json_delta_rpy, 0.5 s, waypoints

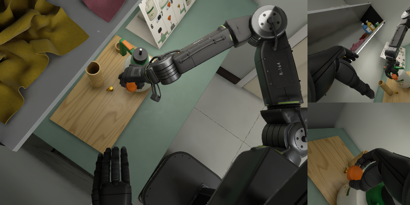R 530 -127 218, 1 1 -100, 93 37 2, 33, tips 12 15 104, 20 61 106, 5 61 105, -8 34 48, -18 33 44. L 361 121 537, 37 -44 -82, -53 63 -57, 81, tips 13 10 103, 18 -89 104, 3 -90 105, -11 -90 102, -24 -88 86. Base. Camera 347 113 1039, 10 -28 -96, -80 -60 9

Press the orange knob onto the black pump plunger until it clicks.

{"right": {"position": {"x": 24.8, "y": -81.1, "z": 120.7}, "rotation": {"roll": 0.4, "pitch": 0.6, "yaw": -13.5}, "grip": 0.23, "thumb": {"thumb_x": 2.2, "thumb_y": 26.0, "thumb_z": -7.7}, "index": {"index_x": -1.7, "index_y": -14.7, "index_z": -3.6}, "middle": {"middle_x": -0.1, "middle_y": -12.6, "middle_z": -4.2}, "ring": {"ring_x": -0.1, "ring_y": 0.0, "ring_z": 0.0}, "little": {"little_x": 0.2, "little_y": 0.4, "little_z": -0.3}}, "left": {"position": {"x": 0.4, "y": 0.0, "z": 0.1}}, "base": {"forward": 0.1, "left": 0.1, "turn_left": 0.0}}
